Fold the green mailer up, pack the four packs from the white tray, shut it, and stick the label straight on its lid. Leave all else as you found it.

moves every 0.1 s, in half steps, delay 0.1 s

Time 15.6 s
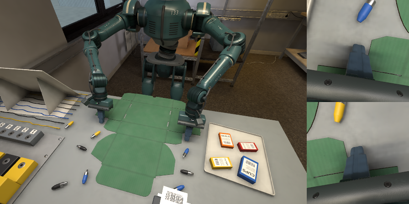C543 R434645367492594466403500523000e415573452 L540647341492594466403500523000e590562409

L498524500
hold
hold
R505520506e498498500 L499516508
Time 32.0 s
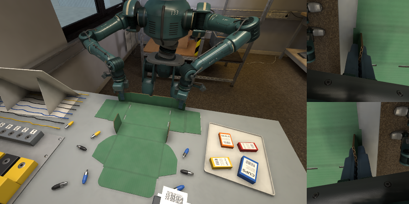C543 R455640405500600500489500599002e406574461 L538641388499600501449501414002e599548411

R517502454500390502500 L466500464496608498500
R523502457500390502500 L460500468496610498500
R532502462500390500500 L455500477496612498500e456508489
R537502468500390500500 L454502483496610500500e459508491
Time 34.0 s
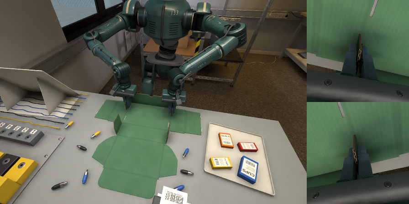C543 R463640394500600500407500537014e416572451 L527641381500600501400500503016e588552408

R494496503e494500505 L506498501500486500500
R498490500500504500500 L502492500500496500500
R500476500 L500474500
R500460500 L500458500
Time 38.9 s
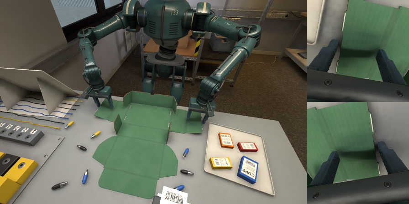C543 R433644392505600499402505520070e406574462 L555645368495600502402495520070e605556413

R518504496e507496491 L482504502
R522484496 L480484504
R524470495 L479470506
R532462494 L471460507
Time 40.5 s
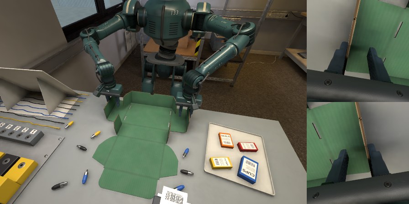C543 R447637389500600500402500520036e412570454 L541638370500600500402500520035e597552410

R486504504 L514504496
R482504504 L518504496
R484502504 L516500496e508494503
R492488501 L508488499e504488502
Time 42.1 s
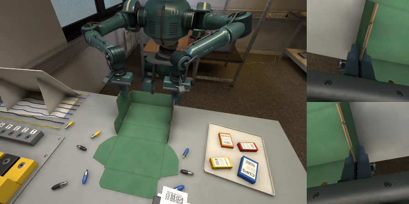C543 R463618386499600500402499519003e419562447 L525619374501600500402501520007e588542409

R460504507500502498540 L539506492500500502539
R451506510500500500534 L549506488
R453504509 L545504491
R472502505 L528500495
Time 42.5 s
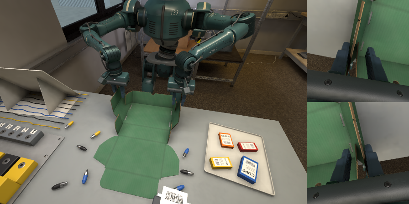C543 R454619388500600500402500520039e414562451 L534620372500600500402500520043e595543411

R488500503 L512500499
hold
R500500500
R498498500 L504498498
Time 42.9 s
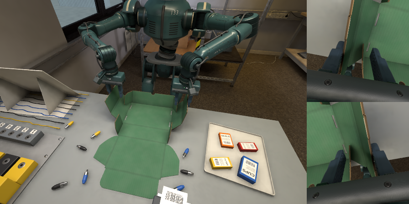C543 R453619388500600500402500520046e413562452 L535620372500600500402500520046e596543411

R482484504 L520484496e511488505
R468468504498496500540 L529468493e519480510
R481454492496480500540 L502454496e498474504
R503452475494462505540 L462454502e471480495
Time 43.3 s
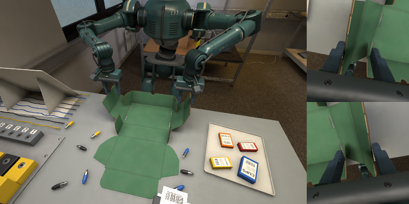C543 R449612388500600499401500511064e411560453 L537612371500600500402500520046e598540412

R518464462491442507500 L426466506e446486488
R523484457489430509500 L413488510502500502500e434498485
R523502455489422509500 L405512515503500506500e430510484
R523514453491418511518 L402530519501500512460e436522485
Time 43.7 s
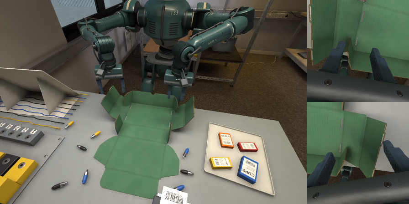C543 R454609378496599490408493461095e416557449 L519611373497600501402497520046e585539409

R520522449491418511500 L398548520502500518460e442536486
R516528450491422511500 L401560517505500524460e448550488
R512532448493424513500 L401574517505500530464
R510536449494426515500 L401584517506500536500
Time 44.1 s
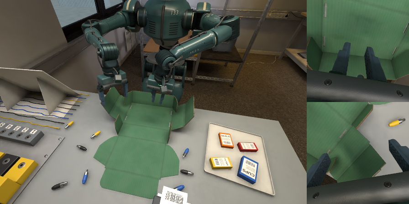C543 R457614369496599484439485422105e423559444 L500622376483598504403483520017e574548407

R508538449494426515500 L403590515506500538500
R507536453495432513500e540508479 L411584514506500536500
R503522470497458508500e527504487 L445554508505500524500
R501506488 L480520502
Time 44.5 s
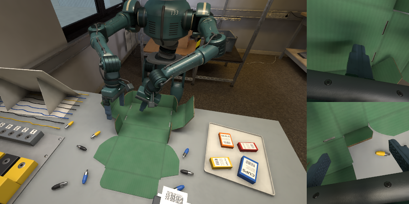C543 R458621360496598480480480404105e431561440 L483639380462592509410461518000e568565408

L498500498498500504500
R500500502500500500500
L502502500
hold
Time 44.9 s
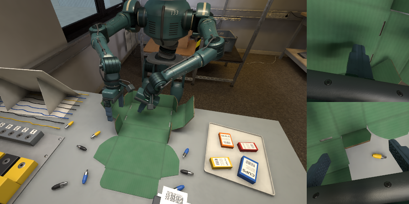C543 R458621360496598480481479404105e431561440 L483639380460591509411459518000e568565408

R502506498 L502504502
R503536494508498499500 L504522502500498500500
R503568490514498496500 L508540503e496514500
R503572494512498497500 L506542501500498500500e496516502
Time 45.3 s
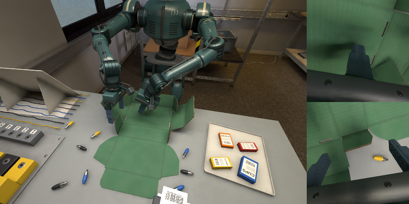C543 R458628359497599485481484403105e437565438 L484643380460591508410459518000e568567408

R502554500 L502530500
R500542504 L500522500
R501540506 L500526500
R501528512 L500526502
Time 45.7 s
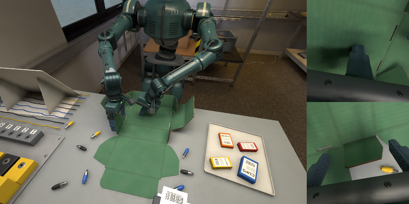C543 R459638360498599486482486403105e441570438 L484646380459591508411459517000e568569408

R502508520 L500526502
R503484528504500500500
R506466536510500499500
R509460543514500498500
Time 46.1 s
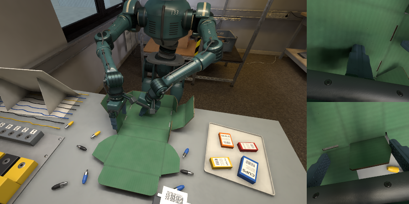C543 R460635364497599487482487403106e434569440 L484646380459591508411459517000e568569408

R510464549518500496500
R511470557524500495500e480476504
R511478559530500495500e489482505
R511486561532500494500
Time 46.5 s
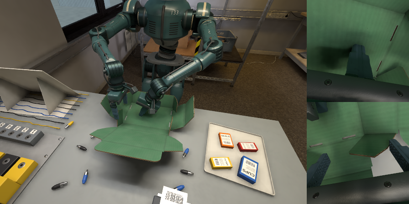C543 R461626374499600499481498402106e429564442 L484646380459591508411459517000e568569408

R511496563532500494500
R511510561528500495500
R508520555520498496505
R501524542504488498500
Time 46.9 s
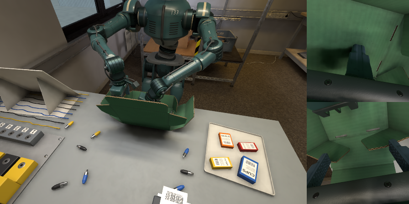C543 R464625386502599513481513403106e425565443 L484646380459591507411459517000e568569408

R493526527490480499500
R493524513492484499500
R499524506500492500490
R504526498504502500500
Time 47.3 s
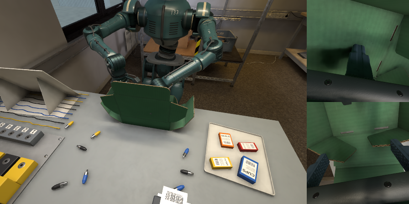C543 R463626389501600507491507401104e420565447 L484646380459591507411459517000e568569408

R507526491502508500477
R509528487498510500500
R509528487494510501500
R505526491
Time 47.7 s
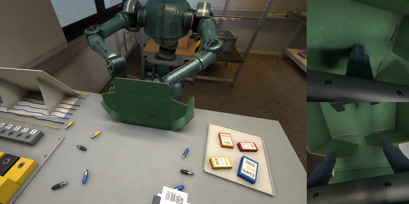C543 R464627387501600504486504401084e422566446 L484646380459591507411459517000e568569408

hold
hold
R500528500502500500500
hold
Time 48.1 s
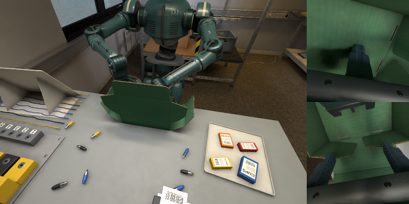C543 R464627386500600503485503401084e422566446 L484646380459591507411459517000e568569408

hold
L526480499499500476500
L556438496495500456500
Re502510500 L575410487489498455500e509396493
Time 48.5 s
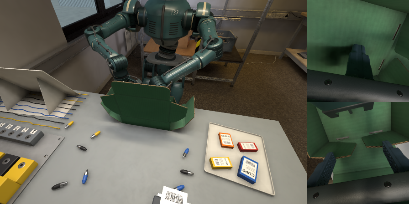C543 R465627386501600502485502401084e422566446 L489641380473596506406472518000e567562407

L585410484488498461500e522402498
L592424481486498469500e543416503
L598436479485500478500
L610448475482500486500
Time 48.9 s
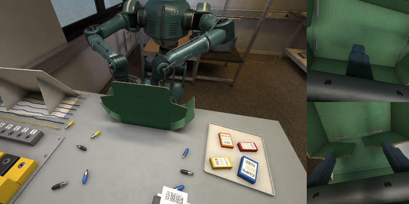C543 R465627386501600502485502401084e422565446 L508624377494600495402496519000e576544408

L614460473481498496520
L617466471478498504500e618466529
L615470471479498512500e623476540
L613474471480498518500e629492552
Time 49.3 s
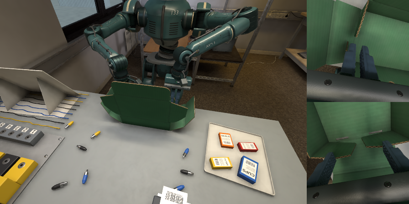C543 R465627386501600502485502401084e422565446 L532616371492598480402496518018e600537414

L610482473480498522512
L600492477481496528500
L588508478486496532500
L562540483492498537500
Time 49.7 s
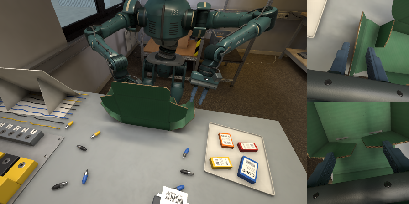C543 R465627386500600502485502401084e422565446 L553614367474591467404479518030e625543428

L537570488499498540500
L496594496501498528500e506540501
L460596503
L460566505
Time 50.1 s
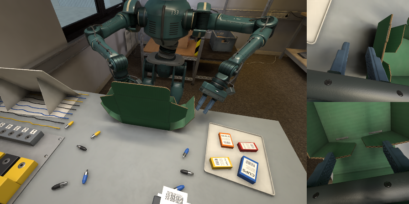C543 R465627386500600502485502401084e422565446 L554630367457583466410460517030e629551429

L484526500
hold
L498502498
hold
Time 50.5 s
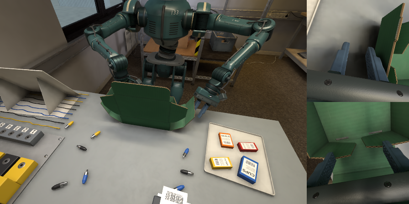C543 R465627386501600502485502401084e422565446 L552633367457584466410461517030e627552428

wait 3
L499504494
hold
L499504494
hold
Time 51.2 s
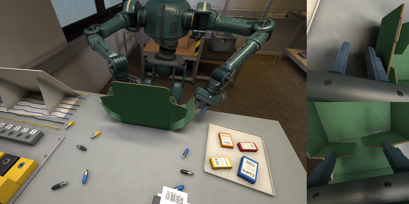C543 R465627386501600502485502401084e422565446 L552634367457584466410461517030e627553428

hold
hold
L486506500501502508516
L472506501504502518536
L462492502504502522500
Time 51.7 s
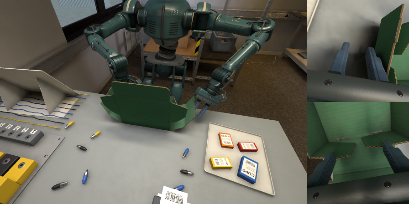C543 R465627386501600502485502401084e422565446 L550634367454582466411457518039e627554427

L452472505504500522500
L431468512505500530500
R496528502504502500482 L409474516508500535500e480512482
R496534498502506500500 L403486517507502525500
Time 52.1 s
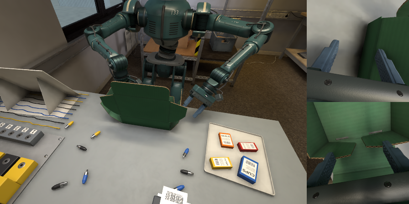C543 R465627386500600502485502401084e421565446 L538629369439573469421440516066e625556426

R495538494500510500500 L409494516503502508500
L425502517499502494500e447482462
R498532498502502500500 L439512515498502482500e448492466
L462524506493500457500e440490465
